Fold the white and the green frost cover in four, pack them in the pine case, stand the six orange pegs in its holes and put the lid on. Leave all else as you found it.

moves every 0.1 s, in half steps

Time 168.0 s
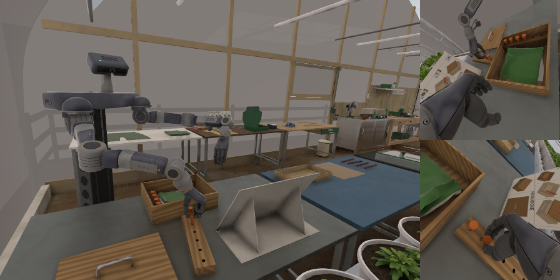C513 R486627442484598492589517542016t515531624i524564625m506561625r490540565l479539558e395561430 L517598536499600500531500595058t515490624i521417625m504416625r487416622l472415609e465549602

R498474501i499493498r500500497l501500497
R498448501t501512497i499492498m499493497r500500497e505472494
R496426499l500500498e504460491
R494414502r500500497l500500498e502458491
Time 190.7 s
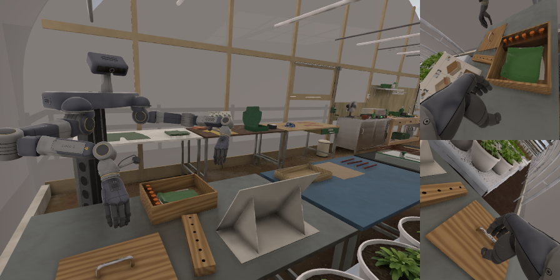C513 R428609404499600501558502419037t515521625i521573625m504574625r488574622l473576609e335548415 L517598536499600500531500595058t515490624i521417625m504416625r487416622l472415609e465549602

R495528416498520499500e508520500
R500542435498514499500t500499500e516526499
R505554459498508499500e519532501
R506556477e517530501
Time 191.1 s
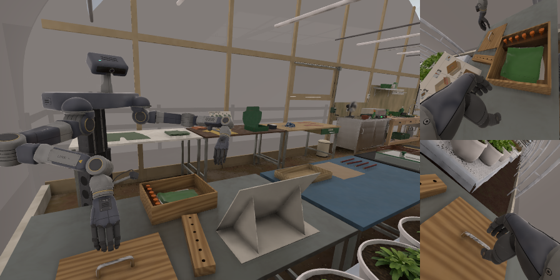C513 R428618389500600501549500413039t515520625i521574625m504574626r488574622l473576609e337553415 L517598536499600500531500595058t515490624i521417625m504416625r487416622l472415609e465549602

R507550488
R504534493
R499514498
hold
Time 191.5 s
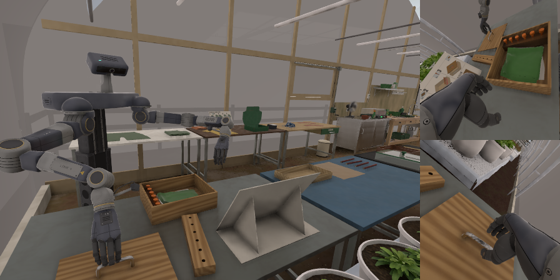C513 R429626387500600500549500413039t515520625i521574625m504574626r488574622l473576609e339557415 L517598536499600500531500595058t515490624i521417625m504416625r487416622l472415609e465549602

R499498502
hold
R501506504t500506500i500496501m500494500r500494500l500495500
R504520505
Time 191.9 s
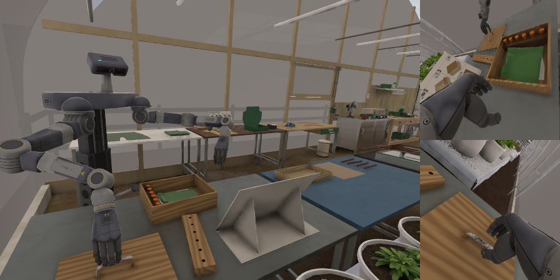C513 R430628387500600500549500413034t515523625i521572626m504571626r488571622l473573609e339558415 L517598536499600500531500595058t515490624i521417625m504416625r487416622l472415609e465549602

R505530503t500506500i500495500m500494500r500494500l500495500
R502534501t500505500i500493500m500494500r500494500l500495500
R501534502t500505500i500493500m500494500r500494500l500495500
R499530502t500505500i500494500m500494500r500494500l500495500e513514502
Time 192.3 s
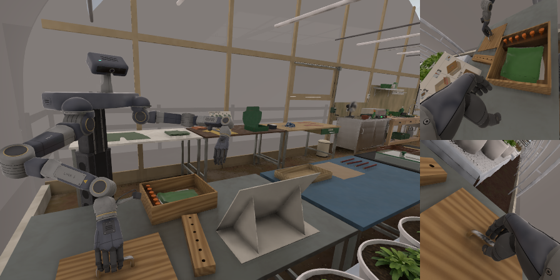C513 R430635387500600500549500413019t515529625i521564626m504563626r488563622l472567609e340563416 L517598536499600500531500595058t515490624i521417625m504416625r487416622l472415609e465549602

R499522502t500505500i500493500m500494500r500494500l500495500
Rt500505500i500493500m500494500r500494500l500495500
R499502502500502500500t500505500i500493500m500494500r500494500l500495500
Rt500505499i500493499m500494499r500494499l500495500
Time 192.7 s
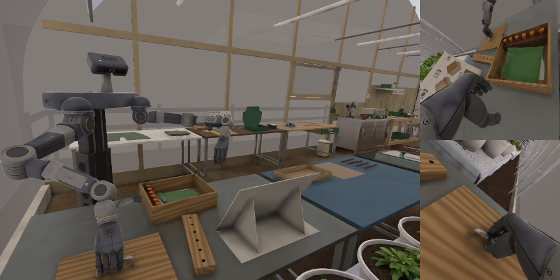C513 R430638387500600500548500412007t515535625i521557626m504557626r488557622l472562609e341564417 L517598536499600500531500595058t515490624i521417625m504416625r487416622l472415609e465549602

Rt500505499i500493499m500494499r500494499l500495500
Rt500505500l500495500
Ri500498500m500497500r500498500l500495500
Rt500501500m500500501r500498500l500495500
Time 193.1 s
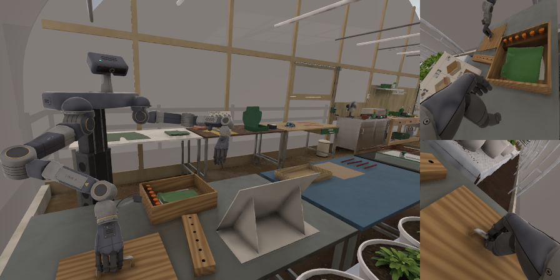C513 R430638387500600500548500412000t515539625i521552626m504551625r488551621l472555610e341564417 L517598536499600500531500595058t515490624i521417625m504416625r487416622l472415609e465549602

Rt501511496i499493497m500498499r500496500
Rt503523490i499486494m501495497l501498499
Rt504531484i499483492m501492495l502497499
R498496501
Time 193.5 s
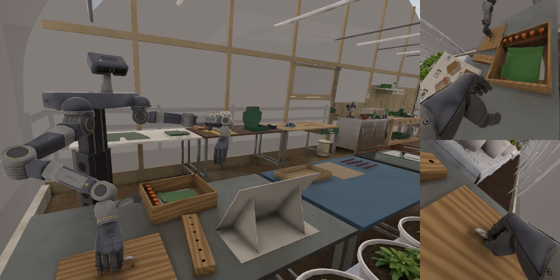C513 R430638387500600500548500412000t515542623i520550625m505547623r488548621l472555610e341564417 L517598536499600500531500595058t515490624i521417625m504416625r487416622l472415609e465549602

R498484501i498483492
R498460501t504527486i500481491
R499438502
R499422502e497460490
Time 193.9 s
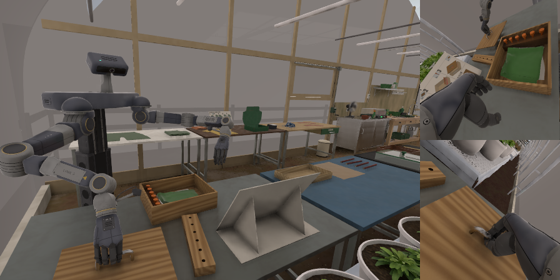C513 R430629387500600500548500412000t515543623i520551625m505547623r488547621l472553610e340561416 L517598536499600500531500595058t515490624i521417625m504416625r487416622l472415609e465549602

R499420502e499454490
R499420502e502454491
R500422508e500460494
R504422520t503526487e505460494
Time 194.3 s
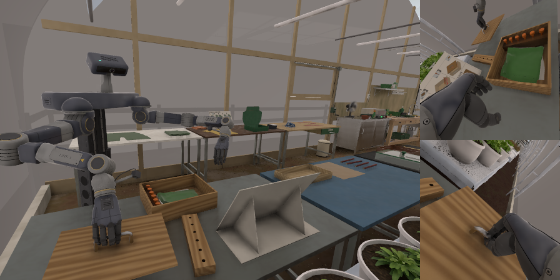C513 R431613388500600500548500412000t515543623i520551625m505547623r488547621l472553610e339551414 L517598536499600500531500595058t515490624i521417625m504416625r487416622l472415609e465549602

R511438545l500498499e511468495
R519462574500498500500e526482495
R523482595e538496495
R525490601e551498496
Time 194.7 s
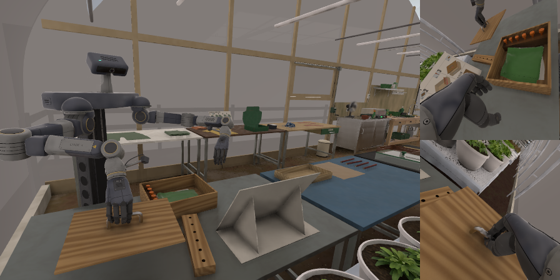C513 R435606405500600500549500413000t515543623i520551625m505547623r488547621l472553609e343547413 L517598536499600500531500595058t515490624i521417625m504416625r487416622l472415609e465549602

R527496602500498500500e560502497
R526498603e562506499
R526496603e571508502
R525496601l501498499e579506506
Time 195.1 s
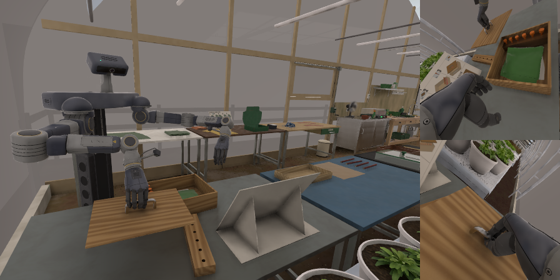C513 R441606427500600500549500413000t515543623i520551625m505547623r488547621l472553609e356548413 L517598536499600500531500595058t515490624i521417625m504416625r487416622l472415609e465549602

R526496603500498500500e585508513
R526496603e589512520
R525496601e591512526
R525496601e595508535
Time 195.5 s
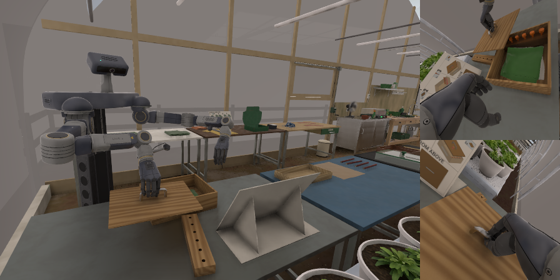C513 R447606449500600500550500413000t515543623i520551625m505547623r488547621l472553609e375550417 L517598536499600500531500595058t515490624i521417625m504416625r487416622l472415609e465549602

R525496601t502526487e596508543
R525498601500498500500e592510551
R525498601e587510556
R523496602501498502500e585504565
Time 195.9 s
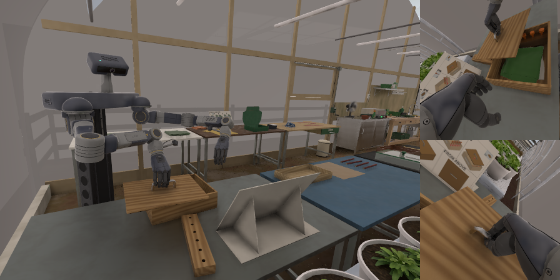C513 R453606471500600500551500414000t515543623i520551625m505547623r488547621l472553609e395552428 L517598536499600500531500595058t515490624i521417625m504416625r487416622l472415609e465549602

R523496602e583484570
R525496601500498500500e577466573
R524496599e568466576
R523498595e559482581
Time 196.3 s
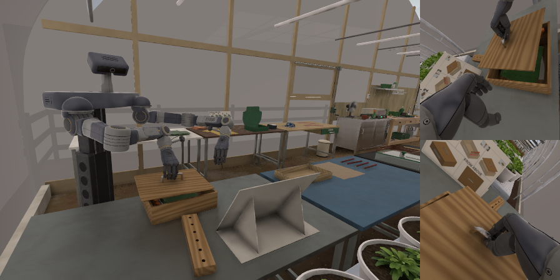C513 R459606494500600500552500414000t515543623i520551625m505547623r488547621l472553609e412547445 L517598536499600500531500595058t515490624i521417625m504416625r487416622l472415609e465549602

R517508574e539504564
R508524543502498499500e519518538
R503524516e506516515
R497512503e501506504
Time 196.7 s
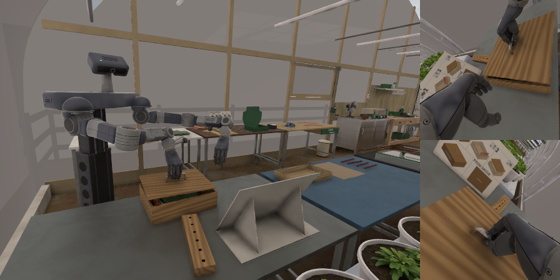C513 R462611503500600500552500415000t515543623i520551625m505547623r488547621l472553609e418549455 L517598536499600500531500595058t515490624i521417625m504416625r487416622l472415609e465549602

Ri499480491
Rt502525488
hold
Ri498479490m500495498
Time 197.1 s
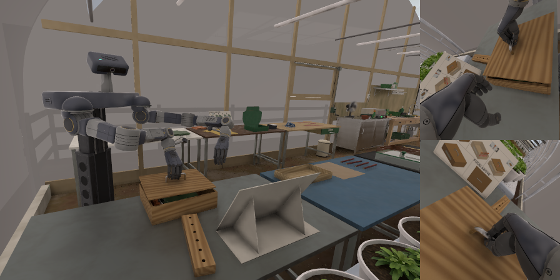C513 R462611503500600500552500415000t515542623i521551626m505547623r488547621l472553609e418549455 L517598536499600500531500595058t515490624i521417625m504416625r487416622l472415609e465549602

Rt502526487
R499494496i498480490
hold
hold
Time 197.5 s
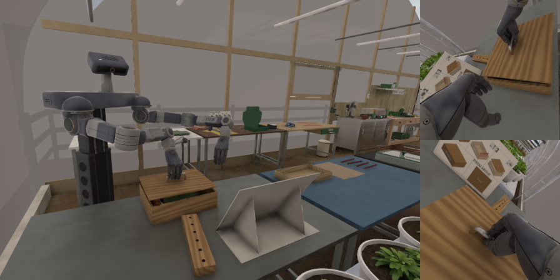C513 R462611502500600500552500415000t515542623i521550625m505546623r488547621l472553609e417549454 L517598536499600500531500595058t515490624i521417625m504416625r487416622l472415609e465549602

R496496499
hold
R495498497l501498500
R494506495501498504500
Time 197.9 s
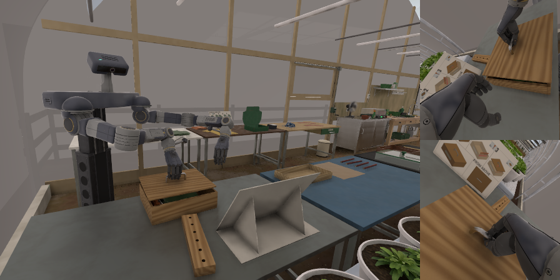C513 R461611502500600500553501415000t515542623i521550625m505546623r488547621l472553609e417549454 L517598536499600500531500595058t515490624i521417625m504416625r487416622l472415609e465549602

R496516493504496505500
R496520495503498503500i498481491l501497499
R497516497501500502500
R503508497
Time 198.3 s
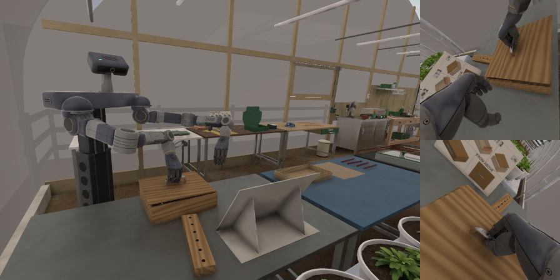C513 R461616501497600502554503416000t515542623i520551626m505546623r488547621l472553609e417552453 L517598536499600500531500595058t515490624i521417625m504416625r487416622l472415609e465549602

R508502498i498480490l502497499
R510500497
R509500495499500498500
R503506497499500496500i497481491l501497499
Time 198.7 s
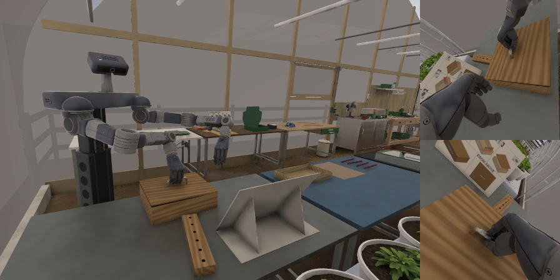C513 R464616501497600502554503416000t515542623i522549625m505546623r488547621l473553609e417552454 L517598536499600500531500595058t515490624i521417625m504416625r487416622l472415609e465549602

R498510499498500494500i497482492
Ri497482491
R495498497499500498500i497480490
R496498499
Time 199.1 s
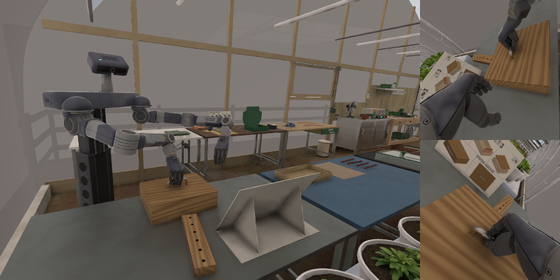C513 R464618501500600500554501416000t515542623i521550625m505546623r488547621l472552609e417553454 L517598536499600500531500595058t515490624i521417625m504416625r487416622l472415609e465549602

hold
R498498499i498481491
R498500499t502523490i498484493
Rt501510496i499493497m500498499l500499500
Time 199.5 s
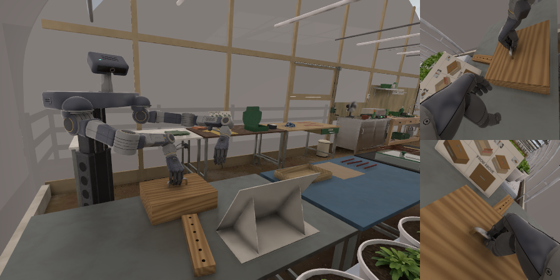C513 R464618501500600500554500416000t515542623i521550626m505546623r488547621l472552609e417553454 L517598536499600500531500595058t515490624i521417625m504416625r487416622l472415609e465549602

R498498499t500499500i500500499m500501500l500501500
Rt500498500i500502500m500502500r500502500l500502500
R498500499t500497500i500503500m500503500r500504500l500502500
Rt500496500i500504500m500504500r500505500l500504500
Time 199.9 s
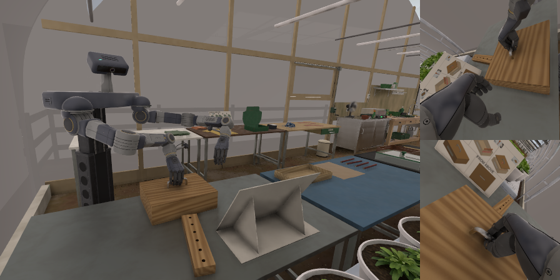C513 R464618501500600500554500416000t515539623i521553625m505548623r488550621l472554610e417553454 L517598536499600500531500595058t515490624i521417625m504416625r487416622l472415609e465549602

R498498499t499489501i500512500m500510501r500512500l500512500e502492499
Rt500481501i500518500m500520502r500522501l499518500
Rt500475501i500520500m500529502r500523501l500519501
Rt500480500i500520500m500522501r500522500l501518500
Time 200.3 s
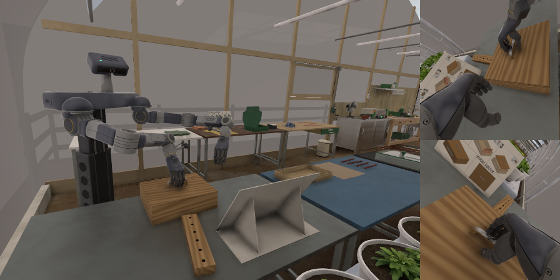C513 R464618500500600500554501416041t515517625i521573625m504574625r488573622l472575610e417552454 L517598536499600500531500595058t515490624i521417625m504416625r487416622l472415609e465549602

R496496499t500489500i500514500m500515500r500514500l501513499
R496480499l500509499
R498458499r500503500
R498440499
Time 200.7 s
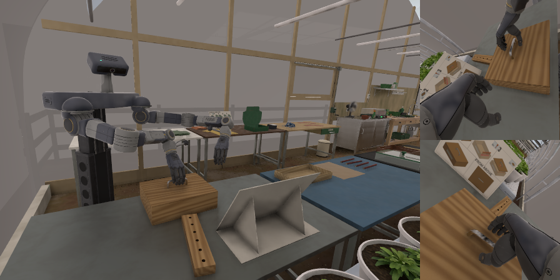C513 R464612500500600500554500416059t515510625i521584625m504583625r488584622l472587609e417550453 L517598536499600500531500595058t515490624i521417625m504416625r487416622l472415609e465549602

R493430498e500462494
R479426493500498500500e496434485 Le502500493
R463426486500494500500e485406475
R439436476500488500500e469398465
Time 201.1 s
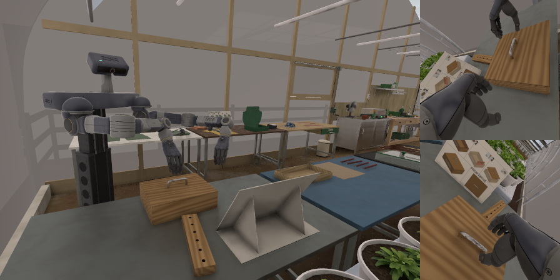C513 R458596499500600500557500418059t515510625i521584625m504583625r488584622l472587609e415536450 L517598536499600500531500595058t515490624i521417625m504416625r487416622l472415609e465549602

R416448470500484500500e453414451
R405456465500484500500e444444443
R404458463500484500500
R407458465500484500500
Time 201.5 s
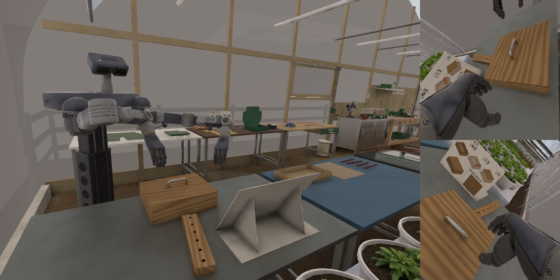C513 R438586491501600500566500425059t515510625i521584625m504583625r488584622l472587609e404522439 L517598536499600500531500595058t515490624i521417625m504416625r487416622l472415609e465549602

R410462468500484500500
R426468474501486502500
R446476480501490502500
R470486490500494500500e476506480
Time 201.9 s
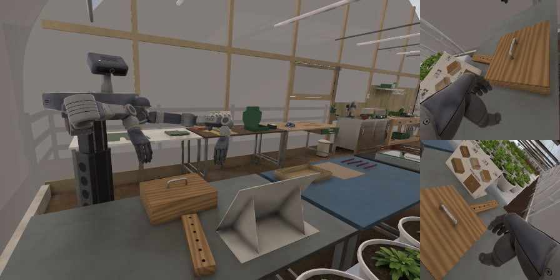C513 R425581486500600500573500431059t515510625i521584625m504583625r488584622l472587609e391519429 L517598536499600500531500595058t515490624i521417625m504416625r487416622l472415609e465549602

R489496497e495512491
hold
hold
R498498501
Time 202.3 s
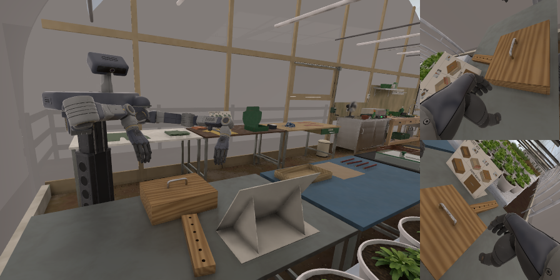C513 R423580485500600500573500432059t515510625i521584625m504583625r488584622l472587609e391520428 L517598536499600500531500595058t515490624i521417625m504416625r487416622l472415609e465549602

hold
hold
hold
hold
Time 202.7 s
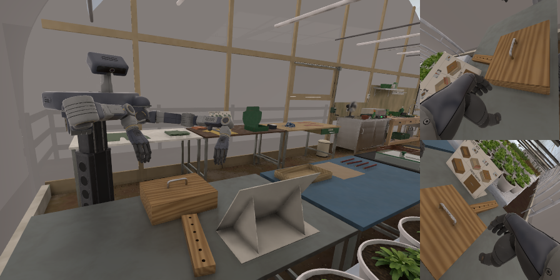C513 R423580485500600500573500432059t515510625i521584625m504583625r488584622l472587609e391520428 L517598536499600500531500595058t515490624i521417625m504416625r487416622l472415609e465549602

hold
hold
hold
hold
